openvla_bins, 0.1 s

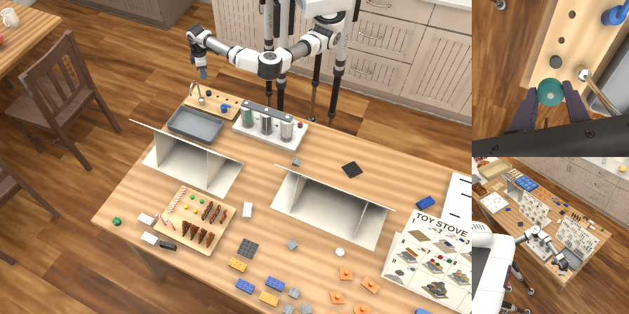R -152 -392 1807, 7 56 82, 13 81 -57, 35. Base. Camera 2249, -8 -56 -82

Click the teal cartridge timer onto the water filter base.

143 133 119 127 121 119 1 128 128 128
